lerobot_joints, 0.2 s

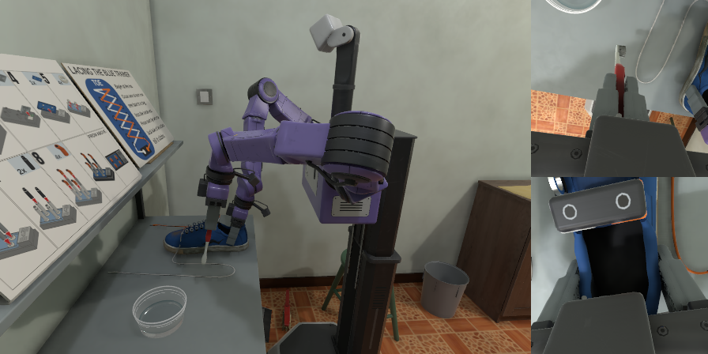R joints 135 -9 38 121 -81 -34 126, 396 -21 45, 30 0 -95, -1 -100 0, 72. L joints 150 60 39 129 -51 -82 86, 429 227 223, 20 -5 -98, 11 -99 7, 9. Torso joints 738. Base. Camera 321 885 567, -4 -95 -31, -100 4 2
{"right_j1.pos": 134.5, "right_j2.pos": -9.1, "right_j3.pos": 38.0, "right_j4.pos": 120.6, "right_j5.pos": -80.7, "right_j6.pos": -34.3, "right_j7.pos": 125.6, "right_grip.pos": 77, "left_j1.pos": 150.3, "left_j2.pos": 59.7, "left_j3.pos": 39.5, "left_j4.pos": 128.9, "left_j5.pos": -50.6, "left_j6.pos": -82.3, "left_j7.pos": 86.4, "left_grip.pos": 10, "t1.pos": 737.9, "forward.pos": 0.0, "left.pos": 0.0, "turn_left.pos": 0.0}

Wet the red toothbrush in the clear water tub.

{"right_j1.pos": 137.0, "right_j2.pos": -9.4, "right_j3.pos": 38.2, "right_j4.pos": 125.8, "right_j5.pos": -85.8, "right_j6.pos": -32.8, "right_j7.pos": 130.2, "right_grip.pos": 66, "left_j1.pos": 149.4, "left_j2.pos": 57.5, "left_j3.pos": 41.1, "left_j4.pos": 135.6, "left_j5.pos": -52.3, "left_j6.pos": -77.4, "left_j7.pos": 93.8, "left_grip.pos": 0, "t1.pos": 738.1, "forward.pos": 0.0, "left.pos": 0.0, "turn_left.pos": 0.0}
